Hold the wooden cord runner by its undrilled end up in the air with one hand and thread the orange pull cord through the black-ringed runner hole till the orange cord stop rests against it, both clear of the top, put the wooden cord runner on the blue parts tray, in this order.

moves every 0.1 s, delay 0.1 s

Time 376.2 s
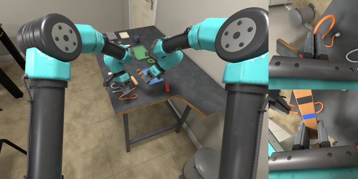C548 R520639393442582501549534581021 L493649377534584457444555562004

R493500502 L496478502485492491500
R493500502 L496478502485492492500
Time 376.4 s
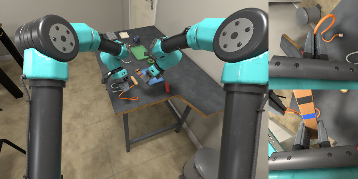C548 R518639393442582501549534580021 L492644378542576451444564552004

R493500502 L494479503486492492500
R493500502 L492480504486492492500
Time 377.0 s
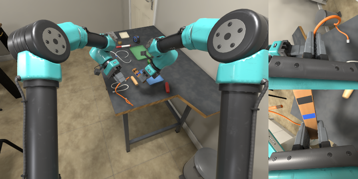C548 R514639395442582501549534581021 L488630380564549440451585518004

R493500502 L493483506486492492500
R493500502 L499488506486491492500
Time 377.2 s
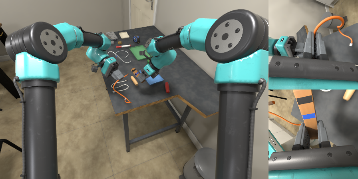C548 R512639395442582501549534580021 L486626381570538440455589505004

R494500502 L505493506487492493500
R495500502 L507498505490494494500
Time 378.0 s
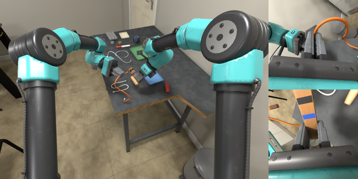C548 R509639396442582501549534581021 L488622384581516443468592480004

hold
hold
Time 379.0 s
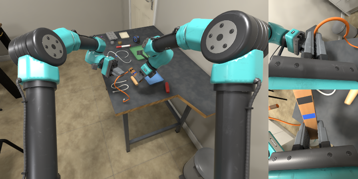C548 R509639396442582501549534581021 L488622384581516443468592480004

hold
hold
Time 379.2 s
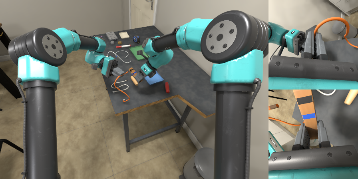C548 R509639396442582501549534581021 L488622384581516443468592480004

hold
hold
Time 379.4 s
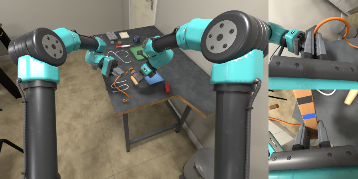C548 R509639396442582501549534581021 L488622384581516443468592480004

hold
hold
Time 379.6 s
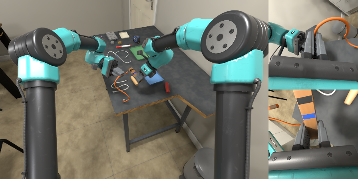C548 R509639396442582501549534581021 L488622384581516443468592480004

hold
hold
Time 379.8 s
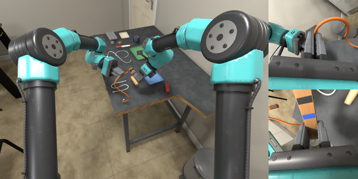C548 R509639396442582501549534581021 L488622384581516443468592480004

hold
hold
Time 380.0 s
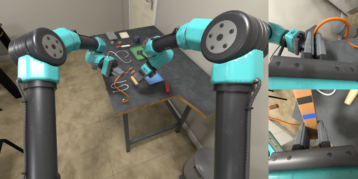C548 R509639396442582501549534581021 L488622384581516443468592480004

hold
hold
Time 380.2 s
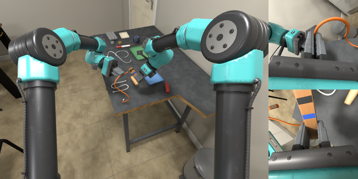C548 R509639396442582501549534581021 L488622384581516443467592480004

hold
hold
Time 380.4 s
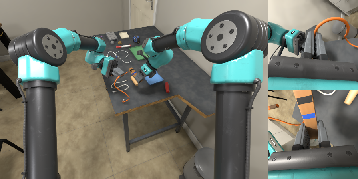C548 R509639396442582501549534581021 L488622384581516443468592480004

hold
hold
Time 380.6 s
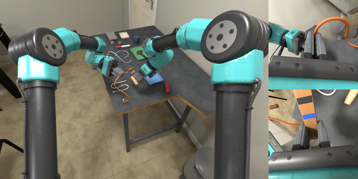C548 R509639396442582501549534581021 L488622384581516443468592480004

hold
hold
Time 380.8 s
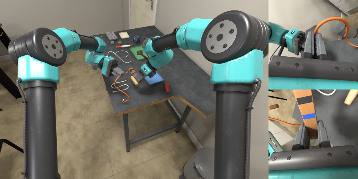C548 R509639396442582501549534581021 L488622384581516443468592480004

hold
hold
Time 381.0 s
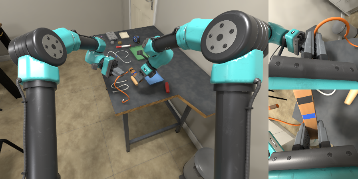C548 R509639396442582501549534581021 L488622384581516443468592480004

hold
hold
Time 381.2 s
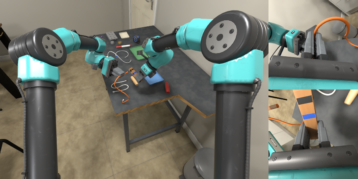C548 R509639396442582501549534581021 L488622384581516443468592480004

hold
hold
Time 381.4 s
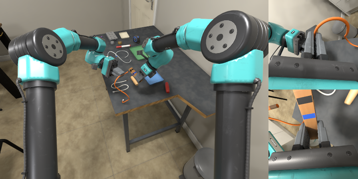C548 R509639396442582501549534581021 L488622384581516443468592480004

hold
hold
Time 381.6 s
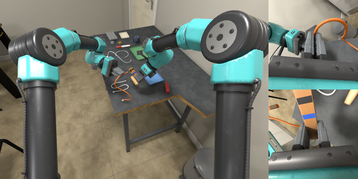C548 R509639396442582501549534581021 L488622384581516443467592480004

hold
hold
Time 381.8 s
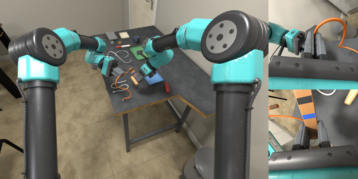C548 R509639396442582501549534581021 L488622384581516443468592480004

hold
hold
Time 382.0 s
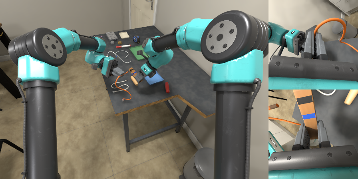C548 R509639396442582501549534581021 L488622384581516443468592480004

hold
hold
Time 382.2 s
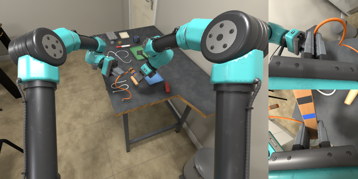C548 R509639396442582501549534581021 L488622384581516443468592480004

hold
hold
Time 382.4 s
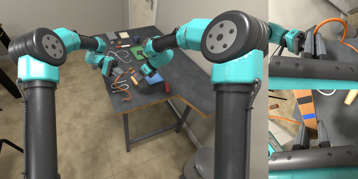C548 R509639396442582501549534581021 L488622384581516443468592480004

hold
hold
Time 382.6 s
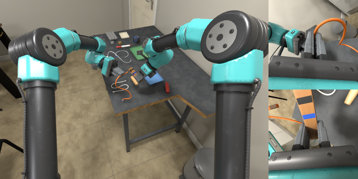C548 R509639396442582501549534581021 L488622384581516443468592480004

hold
hold
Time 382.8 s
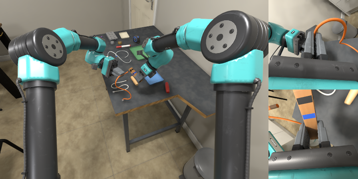C548 R509639396442582501549534581021 L488622384581516443468592480004

hold
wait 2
L501501502499500501500
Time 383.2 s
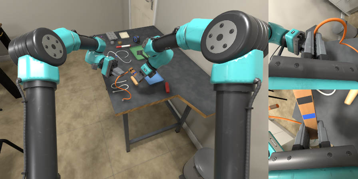C548 R509639396442582501549534581021 L488622384581516443468592480004

L501502503497500502500
L501502504496500502500
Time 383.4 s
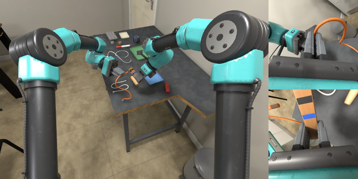C548 R509639396442582501549534581021 L488623384581517443466592479004

L501502505495500503500
L501502504496500503500
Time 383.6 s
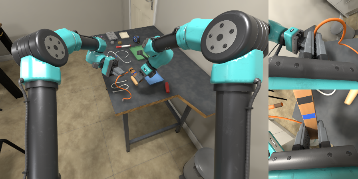C548 R509639396442582501549534581021 L488623385580516443465591476004

L501502503497500502500
hold
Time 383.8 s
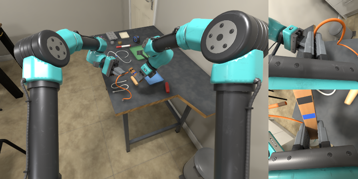C548 R509639396442582501549534581021 L488624386580516442463589474004

L500500501499500500500
hold
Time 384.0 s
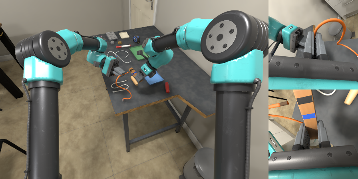C548 R509639396442582501549534581021 L488624386580516442463589473004

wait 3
L501501501
L502501503
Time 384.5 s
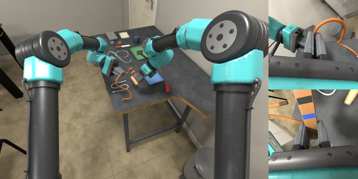C548 R509639396442582501549534581021 L488624387580516442463589472004

L503502505
L503503506
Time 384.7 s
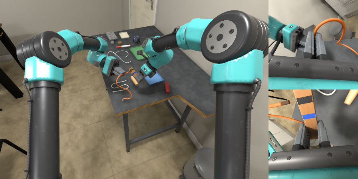C548 R509639396442582501549534581021 L489624387580516442463589472004

L504503506
L504502506
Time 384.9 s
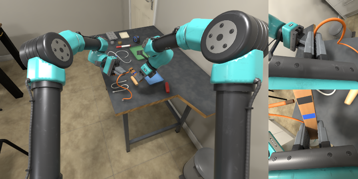C548 R509639396442582501549534581021 L490625389580516442463589472004

L504503506
L504503507
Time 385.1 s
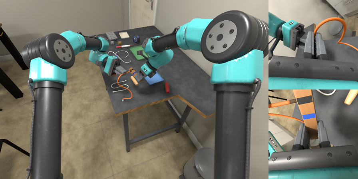C548 R509639396442582501549534581021 L490625390580516442463588472004

L505504508
L506504509
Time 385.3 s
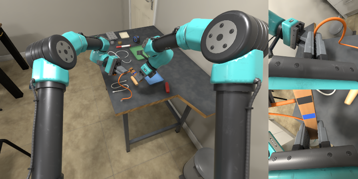C548 R509639396442582501549534581021 L491626392580516442463588472004

L506504510
L506504509
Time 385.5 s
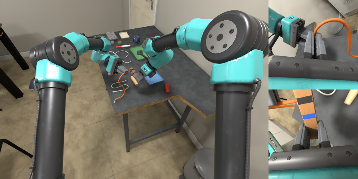C548 R509639396442582501549534581021 L493627394580516442463589472004

L506504509
L506504509
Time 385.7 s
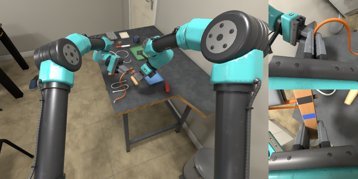C548 R509639396442582501549534581021 L494628396580516442463588472004

L505503507
L503502505
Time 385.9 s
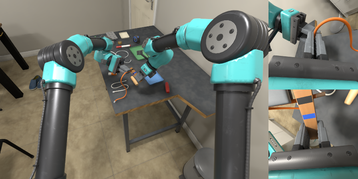C548 R509639396442582501549534581021 L495629398580516442463588472004

hold
hold
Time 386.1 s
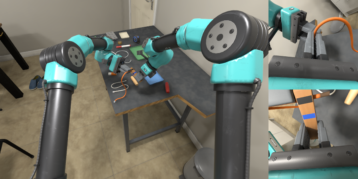C548 R509639396442582501549534581021 L496629399580516442463588472004

hold
hold
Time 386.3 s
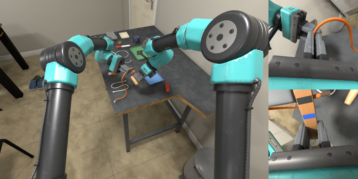C548 R509639396442582501549534581021 L496629399580516442463588472004

hold
hold
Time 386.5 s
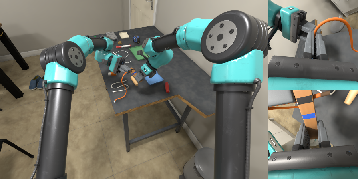C548 R509639396442582501549534581021 L496629399580516442463588472004

hold
hold
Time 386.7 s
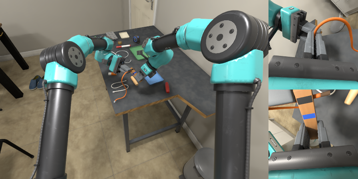C548 R509639396442582501549534581021 L496629399580516442463588472004

hold
L500500500500500500537
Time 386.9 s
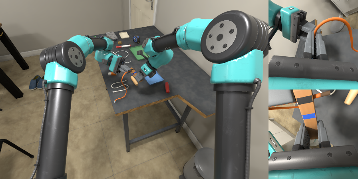C548 R509639396442582501549534581021 L496629399580516442463588472004

hold
hold
